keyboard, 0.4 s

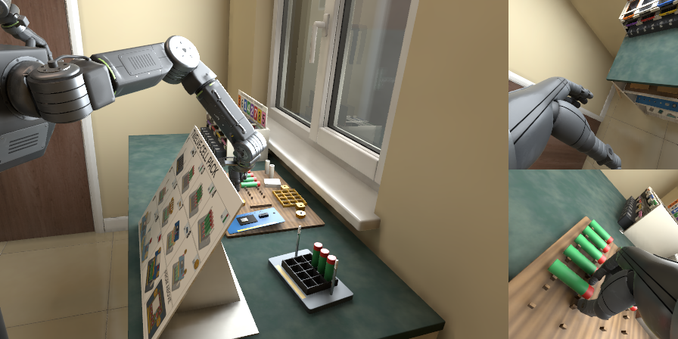R -35 478 1000, 0 100 0, -31 0 95, 14, tips 12 20 105, 12 57 106, 5 36 62, -8 33 55, -18 33 50. L -676 152 1160, 0 100 0, -28 0 -96, 81, tips 13 10 103, 18 -89 104, 3 -90 105, -11 -90 102, -24 -88 86. Base. Camera 500, 2 38 93, 100 -6 0

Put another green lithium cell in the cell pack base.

R> x8 thumb 0 6 1 index 1 -6 -1
